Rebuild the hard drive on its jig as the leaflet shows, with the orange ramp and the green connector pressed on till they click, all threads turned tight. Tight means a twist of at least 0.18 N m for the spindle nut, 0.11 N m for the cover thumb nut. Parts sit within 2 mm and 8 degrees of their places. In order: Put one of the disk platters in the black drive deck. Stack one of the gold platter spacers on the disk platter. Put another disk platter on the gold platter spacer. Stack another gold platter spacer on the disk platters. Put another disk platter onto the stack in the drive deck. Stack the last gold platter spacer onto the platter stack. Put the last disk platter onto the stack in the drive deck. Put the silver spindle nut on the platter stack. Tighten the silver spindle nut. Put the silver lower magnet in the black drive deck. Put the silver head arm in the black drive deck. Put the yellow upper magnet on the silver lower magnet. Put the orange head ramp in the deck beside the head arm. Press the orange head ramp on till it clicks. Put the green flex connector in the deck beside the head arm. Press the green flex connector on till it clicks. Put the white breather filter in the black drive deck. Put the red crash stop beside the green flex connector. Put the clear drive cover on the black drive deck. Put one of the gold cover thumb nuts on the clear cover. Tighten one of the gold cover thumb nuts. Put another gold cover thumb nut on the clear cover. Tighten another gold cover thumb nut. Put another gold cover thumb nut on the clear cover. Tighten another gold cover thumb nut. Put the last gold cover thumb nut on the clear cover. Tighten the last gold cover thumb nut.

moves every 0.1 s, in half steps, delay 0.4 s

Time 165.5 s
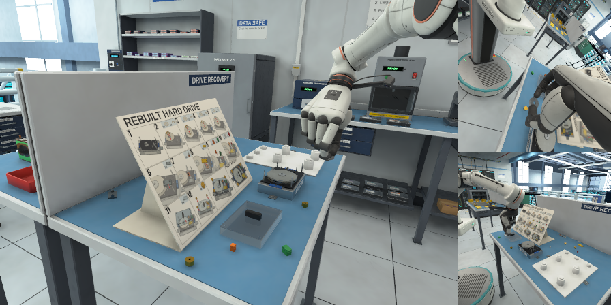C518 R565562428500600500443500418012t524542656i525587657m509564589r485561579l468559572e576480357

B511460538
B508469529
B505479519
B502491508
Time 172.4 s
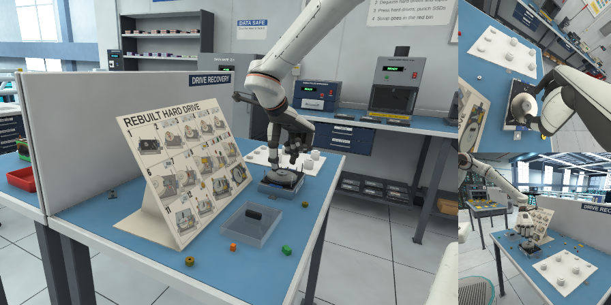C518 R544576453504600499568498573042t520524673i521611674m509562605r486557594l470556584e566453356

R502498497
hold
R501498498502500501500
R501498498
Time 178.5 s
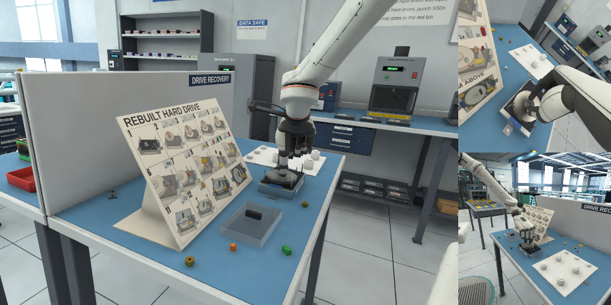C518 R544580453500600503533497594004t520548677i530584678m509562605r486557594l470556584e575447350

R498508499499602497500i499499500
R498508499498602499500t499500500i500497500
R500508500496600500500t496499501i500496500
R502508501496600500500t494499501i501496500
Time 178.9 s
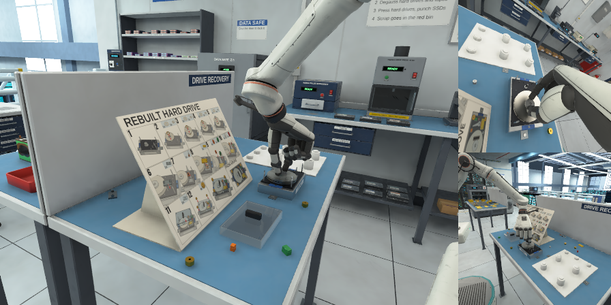C518 R543580452501600503587497548004t522548676i530586678m509562605r486557594l470556584e564456357

R500508500497600501500t496499501i500496500
R500510500499600502500t500499501i500498500
R500508500499594502500t505499500i499500500
R499500497498558503500
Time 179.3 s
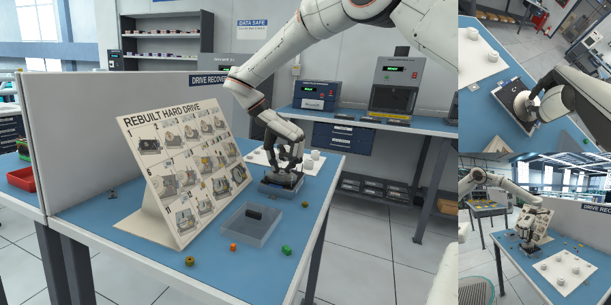C518 R543580453504600501597496474003t520549677i530584678m509562605r486557594l470556584e557474372

R498492496498510503500
R499490494498456503500t502503499i500504500
R501490494499418502500t500502499
R500492493500406500500t500501500i501502500
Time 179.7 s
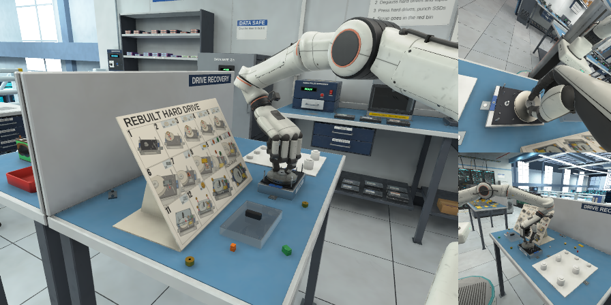C518 R543580453504600499559496419004t519547677i530582678m509562605r486557594l470556584e559495385

R501494494501402498500
R502496497503402499500i500499500
R502496497503402499500
R503496495501402498500
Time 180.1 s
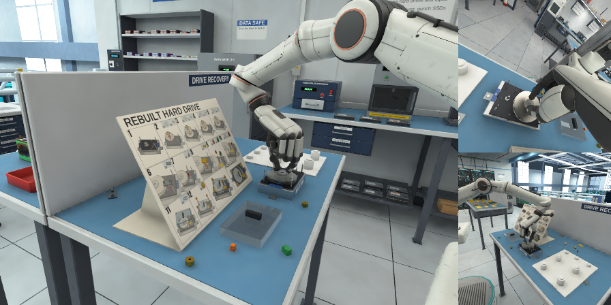C518 R543579453503600498585497447003t522549676i530586678m509562605r486557594l470556584e558488381

R504496498501402498500
R506496499502404501500
R506496499502404501500
R506494499502406501500
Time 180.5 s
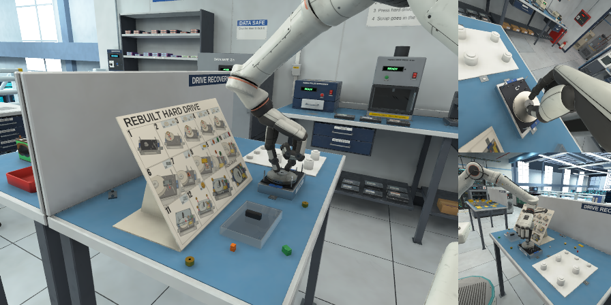C518 R543579452503600501598497519003t522549677i530585678m509562605r486557594l470556584e559467367

R503496499502408501500
R504496498503416502500
R504498498503446502500
R504496498502482501500
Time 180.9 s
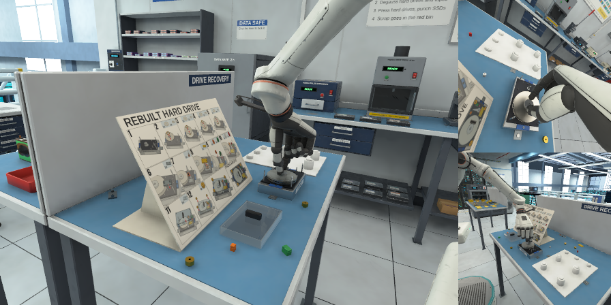C518 R544579453502600502561498579003t522549677i530585678m509562605r486557594l470556584e568452354

hold
hold
hold
hold
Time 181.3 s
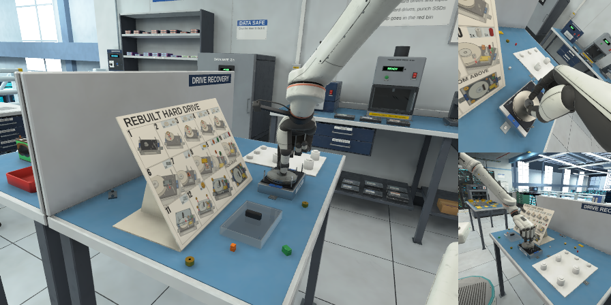C518 R544579452500600503515497599003t522549677i530585678m509562605r486557594l470556584e577446348

R502498501
hold
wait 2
R501508498
R500516496499506502500
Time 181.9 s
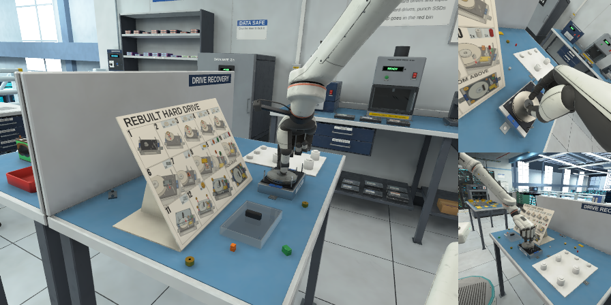C518 R544579453500600503516497599003t522549677i530585678m509562605r486557594l470556584e577445348

R499514497499538502500
R501510498500572500500t500498500i500499500
R499510497501590498500t501497500
R498510496499594497500t502497500i500499500
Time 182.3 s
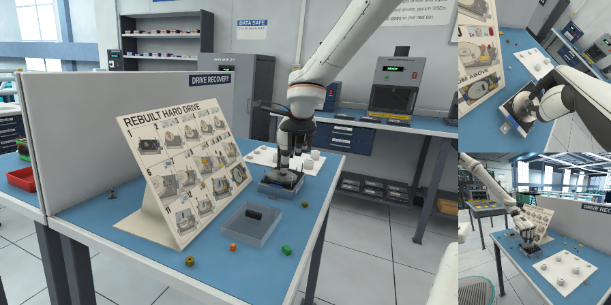C518 R544580453500600503516497599003t522549677i530585678m509562605r486557594l470556584e577446349

R497508498498598499500t504498501
R495508497498598499500t506498501
R495508497497598498500t507500502
R497508498497600498500
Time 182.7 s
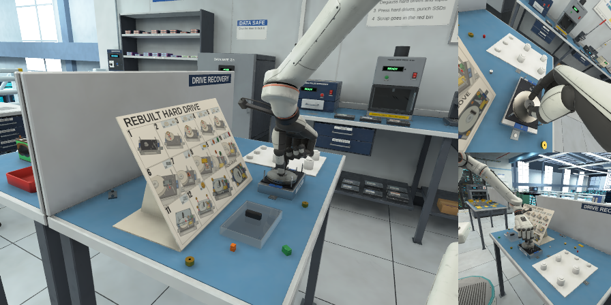C518 R544580453500600503564497577003t520548676i530584678m509562605r486557594l470556584e570450352

R498508499498600499500t497505499
R501508498497598501500t495509497
R501508498497600501500t492509496
R499508497496602502500t494509496i499498499
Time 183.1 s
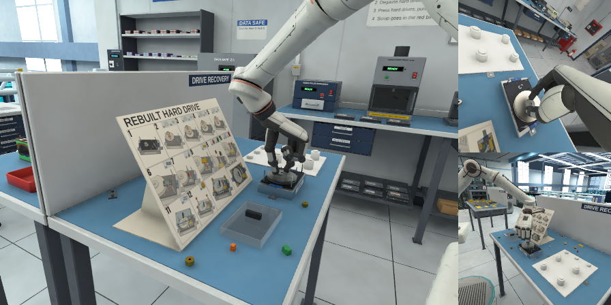C518 R543580453503600502599497513007t524545678i530585678m509562605r486557594l470556584e560464364

R499508497496596502500t498506497
R500500496498560503500t503500499i499501500
R498490496498514503500t506492503i500502501
R499488494499460502500t509491504i501502501
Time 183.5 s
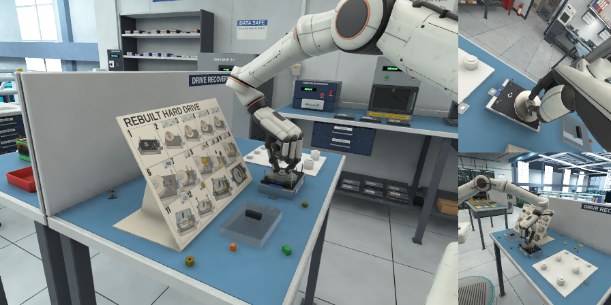C518 R543580453504600500582497442000t518552675i530584678m509562605r486557594l470556584e557484379

R500492496499420502500t503494503i501502501
R500494493500404500500t500500501i501500500
R503494495503402499500
R503494495503402499500i500499500
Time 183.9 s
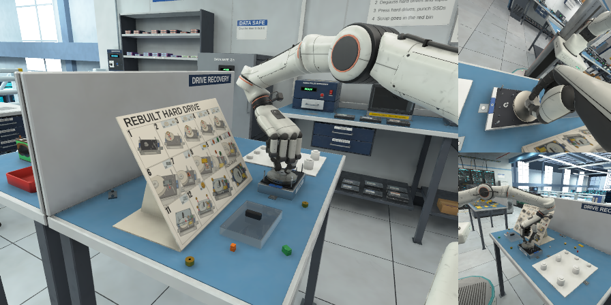C518 R542579453503600498561496421001t521551675i529584678m509562605r486557594l470556584e560497386

R503494495500402500500t499501499
R502496497501402498500
R504496498503404499500
R504496498502404501500
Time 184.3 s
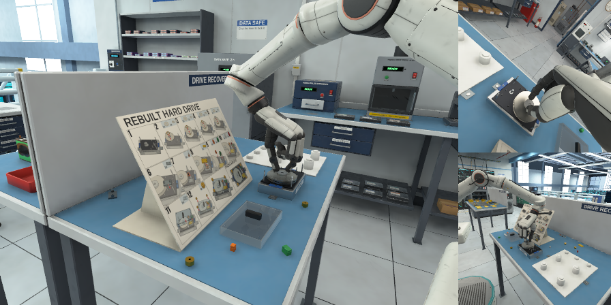C518 R543579453503600500598497480004t522548677i530584678m509562605r486557594l470556584e557477375

R506496499502404501500
R506496499502404501500
R504496498502406501500
R502498497503412502500
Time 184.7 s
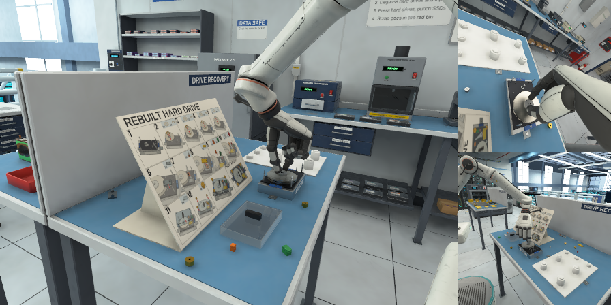C518 R543579453502600501586497550003t522549676i530584678m509562605r486557594l470556584e562459360

R502506497503444502500
R502516497501484503500
R500514500501530503500
R501510498500570500500i500502500
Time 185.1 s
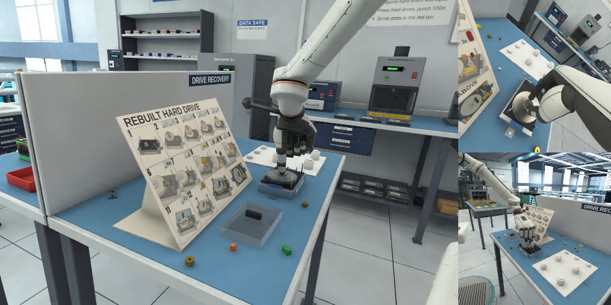C518 R544579453501600502532498595003t522549676i530584678m509562605r486557594l470556584e573448350

R499510497501592498500i499504501
R499510497498598499500t502501501i499506501
R499508497498598499500t504502501i499505501
R498508496497596498500t505502502
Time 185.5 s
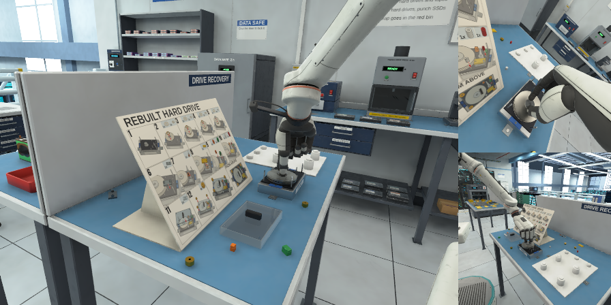C518 R544580453499600503532497595003t520548676i530582678m509562605r486557594l470556584e575447350

R497510498497598498500t507502501i501498500
R498510499497600498500t507501500i501496500
R500510500497600498500t507499499
R500510500498602499500t504496499i500494499
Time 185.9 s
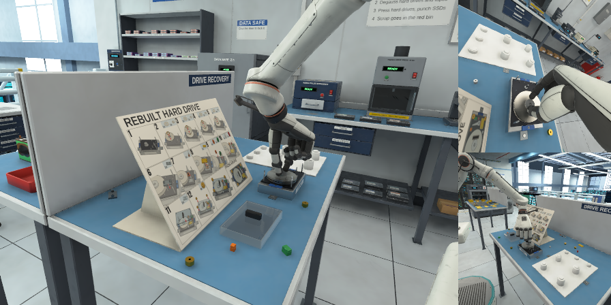C518 R543580452501600503590498543005t520549677i529589679m509562605r486557594l470556584e562459360

R500510500498602499500t501496498i500494498
R500510500497602501500t496497498
R500508500498596503500t493500499
R498498499498562503500t492503500i499497499
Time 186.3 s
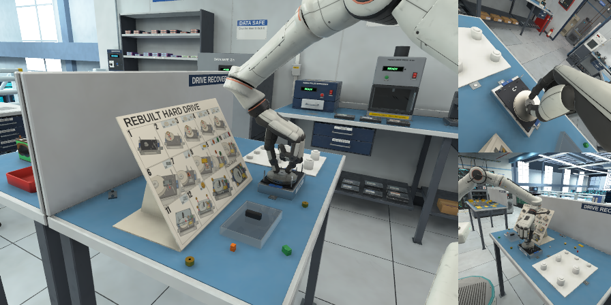C518 R543580452503600501598497479004t525549677i530587679m509562605r486557594l470556584e557473371

R498488496498520503500t495504501i499500500
R497488493499466502500t498503501i498502500
R499490494499424502500t503502501i499502500
R500494493500404500500t504500501
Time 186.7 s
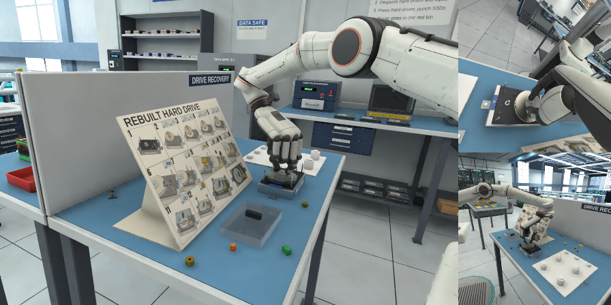C518 R543580453504600498558496418004t519546675i530582677m509562605r486557594l470556584e560497386

R503494495502402501500i501501500
R503494495502402501500t502499500
R503496495501402498500
R502496497501402498500
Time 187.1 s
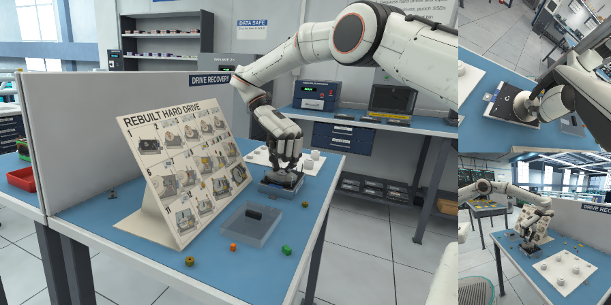C518 R543579453503600498583496444002t518549677i529584678m509562605r486557594l470556584e558489382

R502496497503402499500
R504496498503404499500
R504496498503406499500
R506496499502406501500
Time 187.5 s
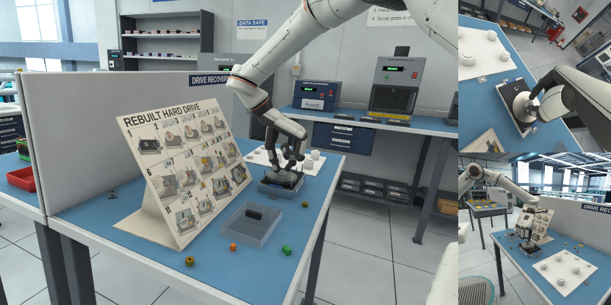C518 R543579453503600500597497524003t521549677i529585678m509562605r486557594l470556584e560463364

R504496498502408501500
R504498498502412501500
R502498497501438503500
R504496498502476504500
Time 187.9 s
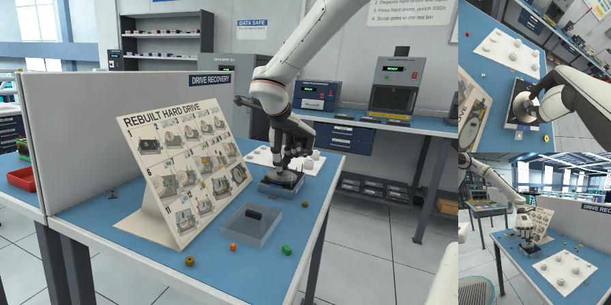C518 R544579453502600502564497577003t521548677i530585678m509562605r486557594l470556584e567452355

hold
hold
R501508498500502500500
R503518499500508500500
